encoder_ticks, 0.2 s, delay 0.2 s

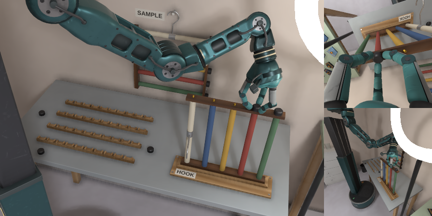R joints 19 45 69 -40 -101 -114, 561 -242 1064, 0 0 -100, 13 99 0, 24, tips 0 -21 152, 18 10 152, -17 10 151. Torso joints 806. Base. Camera -183 -744 1759, 46 61 -64, 80 -59 2
2268,2558,2829,1597,904,749,24,0,-21,152,18,10,152,-17,10,151,806,0,0,2048

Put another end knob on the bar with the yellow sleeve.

2268,2559,2827,1596,902,753,34,0,-25,152,21,12,152,-22,12,152,806,0,0,2048
